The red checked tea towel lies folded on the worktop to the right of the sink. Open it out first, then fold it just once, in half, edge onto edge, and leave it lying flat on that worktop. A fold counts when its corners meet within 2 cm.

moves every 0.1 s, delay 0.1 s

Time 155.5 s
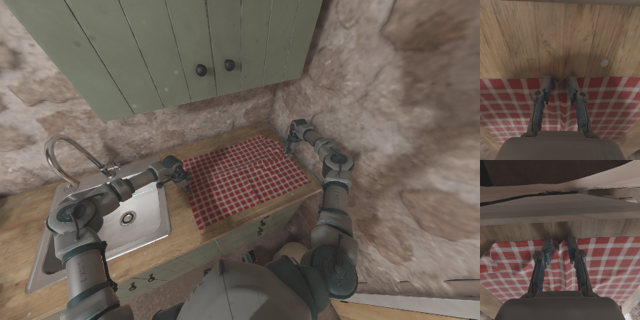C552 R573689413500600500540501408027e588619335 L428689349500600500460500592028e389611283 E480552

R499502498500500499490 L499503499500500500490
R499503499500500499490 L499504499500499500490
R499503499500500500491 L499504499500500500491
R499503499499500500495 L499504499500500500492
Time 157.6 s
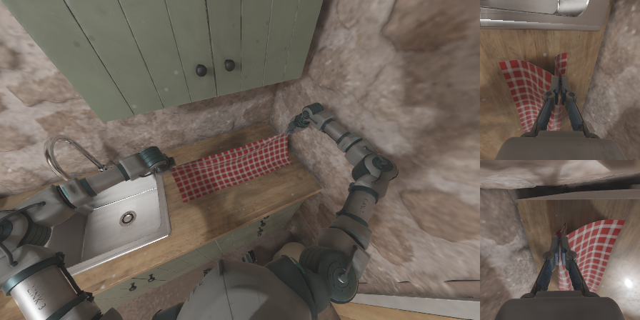C552 R565649420480587545535549420002e607606321 L416648355480587545466451580003e380589267 E480552

R490462521514500506500 L490463521514500506500
R490467519512500505500 L491468519512500505500
R492472516510500504500 L492473516510500504500
R494477512508500503500 L494478512508500503500
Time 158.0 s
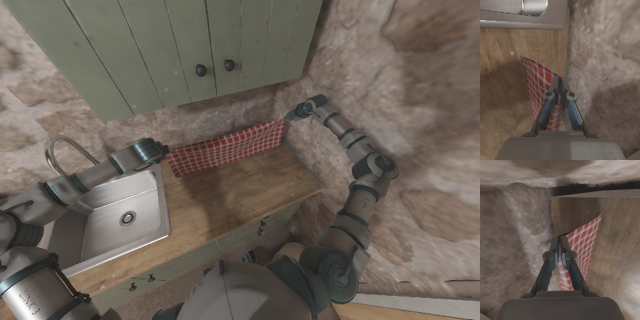C552 R560633430473574561530567432002e606605322 L412632365473574562471433568003e381585266 E480552

R496487505505500502500 L497487506505500502500
R499495500
hold
hold
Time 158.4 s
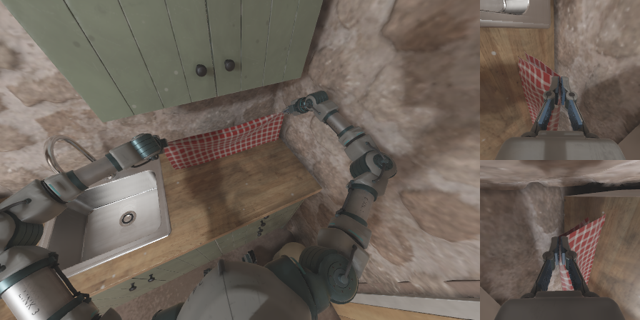C552 R559627434470568567527573437002e605604323 L411627369471568567473427563003e382584266 E480552

R499498498
hold
L499499498
R498498498 L498499497
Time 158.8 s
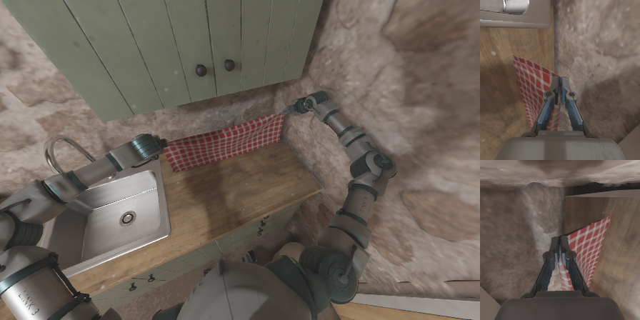C552 R559627434470568567527573438002e605604323 L411627369471568567473427563003e382584266 E480552

Le502498501
hold
hold
hold
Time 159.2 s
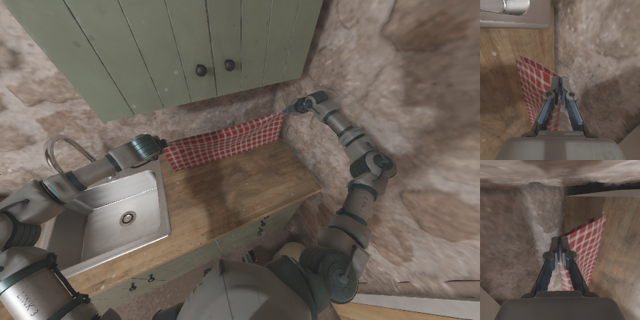C552 R559627434470568567527573438002e605604323 L410627368471568567473427563003e382583265 E480552

hold
hold
hold
hold
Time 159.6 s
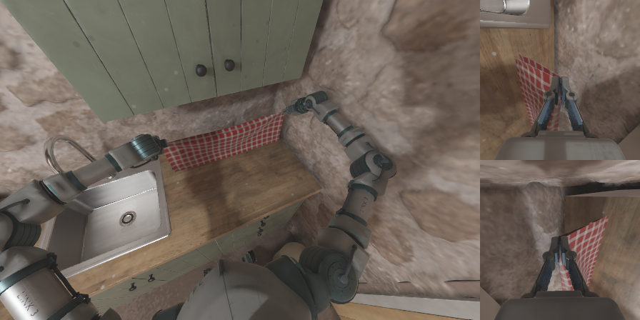C552 R559627434470568567527573438002e605604323 L410627368471568567473427563003e382583265 E480552

hold
hold
hold
hold
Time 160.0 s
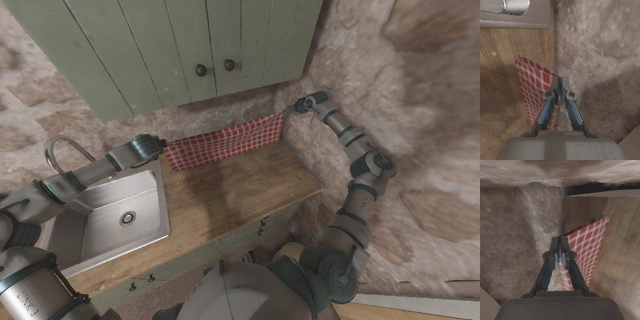C552 R559627434470568567527573438002e605604323 L410627368471568567473427563003e382583265 E480552

hold
hold
R503509494 L500510493
R506521488 L502521487
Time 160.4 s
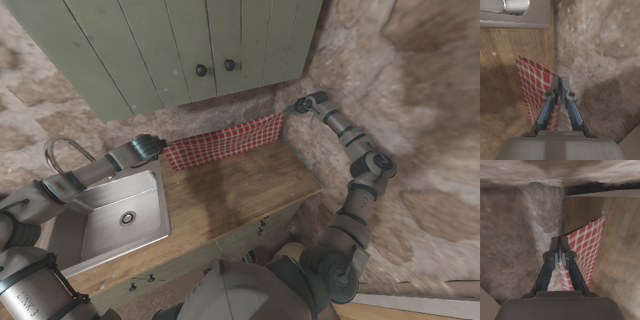C552 R559627434470568567527573438002e605604323 L410627368471568567473427563003e382583265 E480552

R508524482 L505524480
R510520477e518508485 L507521475
R512515472e519506483 L509516472
R511509470499500500500e518507482 L510511470499500499500
